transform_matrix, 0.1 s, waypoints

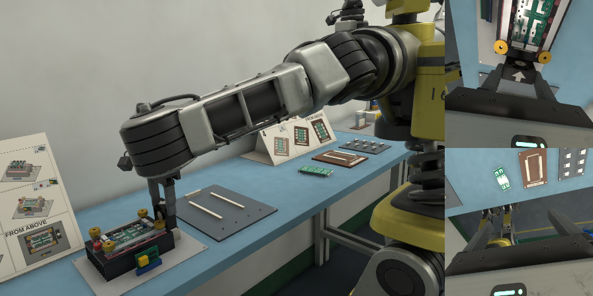R 298 -286 362, 0 0 -100, 0 -100 0, 110. L 408 362 87, 0 -1 -100, 100 -2 0, 59. Base. Camera -232 709 428, 73 -62 -28, -66 -75 -7
right matrix: 1.000 0.000 0.000 0.298 0.000 -1.000 0.000 -0.286 0.000 0.000 -1.000 0.362; gripper: 0.110
left matrix: 0.016 1.000 -0.004 0.408 1.000 -0.016 -0.007 0.362 -0.007 -0.004 -1.000 0.087; gripper: 0.059
base: 0.000 0.000 0.000

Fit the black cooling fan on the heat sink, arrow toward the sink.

left matrix: 0.005 1.000 -0.001 0.407 1.000 -0.005 -0.005 0.361 -0.005 -0.001 -1.000 0.056; gripper: 0.048
